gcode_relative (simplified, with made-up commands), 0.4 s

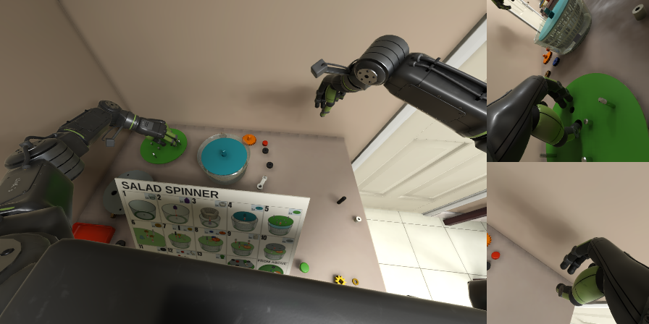R 573 -163 241, 0 0 -100, 99 10 0, 24, tips 15 27 125, 24 66 126, 6 66 125, -10 41 66, -21 39 60. L 530 403 23, 23 -14 -96, -3 99 -15, 38, tips 16 -24 124, 23 -79 126, 6 -74 124, -10 -41 65, -21 -39 58. Base. Head 9 56. Camera 94 11 609, 55 8 -83, 15 -99 0

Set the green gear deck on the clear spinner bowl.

T1 G91 G1 X0.2 Y-0.3 Z-0.2 A0.0 B0.0 C0.0 S23.3
T2 G91 G1 X-1.0 Y0.2 Z0.0 A0.0 B0.0 C0.0 S42.5
T2 M100 (thumb) 0.4 -7.4 -0.4
T2 M100 (index) 0.0 5.4 -0.6
T2 M100 (middle) -0.5 5.4 -0.9
